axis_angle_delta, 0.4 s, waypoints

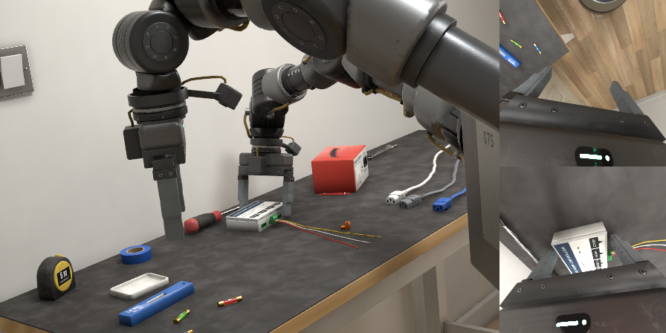R 375 -801 821, 15 21 -97, -80 60 0, 98. L 525 -56 1037, 0 0 -100, 0 100 0, 110. Camera 471 913 1300, -4 -98 -22, -99 7 -12

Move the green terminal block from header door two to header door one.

right position: 0.0 0.1 -0.5; rotation: 0.41 -0.90 -0.13 0.5; gripper: 5.8
left position: 0.0 0.0 0.0
